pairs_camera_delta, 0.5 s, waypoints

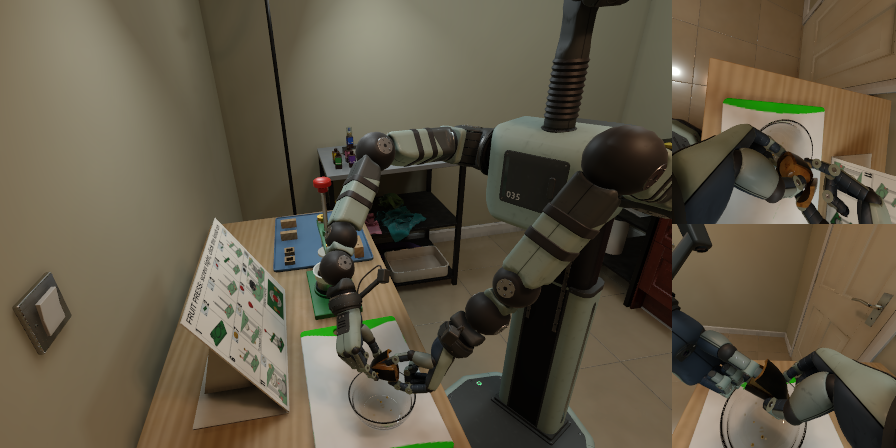R 76 266 717, 59 79 15, -40 45 -79, 11, tips 12 23 105, 12 55 106, 6 38 53, -8 36 48. L 103 269 704, -92 14 37, -18 -98 -7, 14, tips 13 -20 105, 12 -57 105, 6 -37 60, -8 -34 53. Base. Camera 1529, -7 -89 -45

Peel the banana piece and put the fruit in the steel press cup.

R: position x=+0 y=+0 z=+0 rotation rx=+0.0 ry=+0.0 rz=+0.1 grip=-11 thumb thumb_x=+0 thumb_y=+9 thumb_z=-2 index index_x=+1 index_y=-10 index_z=-2 middle middle_x=+0 middle_y=-1 middle_z=+0 ring ring_x=+0 ring_y=+0 ring_z=+0 | L: position x=+5 y=-1 z=-3 grip=-4 thumb thumb_x=+0 thumb_y=-3 thumb_z=+0 index index_x=+0 index_y=+3 index_z=-1 middle middle_x=+0 middle_y=+0 middle_z=+0 ring ring_x=+0 ring_y=+0 ring_z=+0 | base forward=+0 left=+0 turn_left=+0.0
